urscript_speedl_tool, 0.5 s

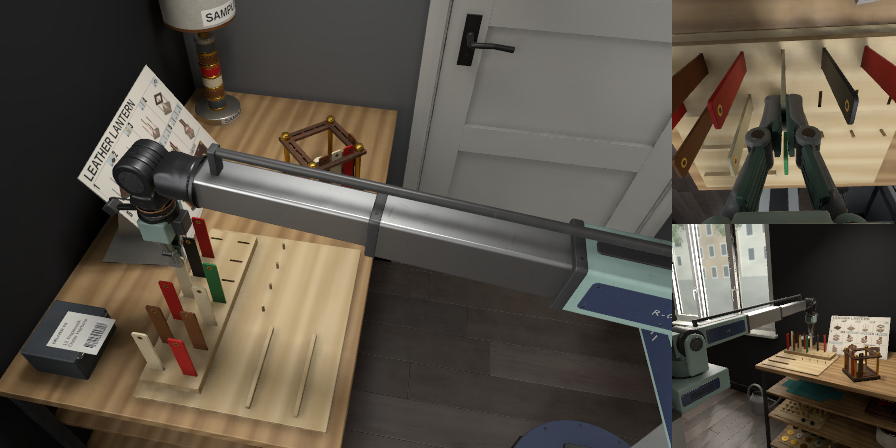R -300 753 598, 0 100 0, 18 0 98, 3. Base. Camera 917, 1 74 68, 100 -1 0

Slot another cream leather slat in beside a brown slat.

speedl(in_tool([-0.024, 0.044, -0.219, 0.00, 0.00, 0.07]), a=5)
rq_move(255)
set_base([0.000, 0.000, 0.000])
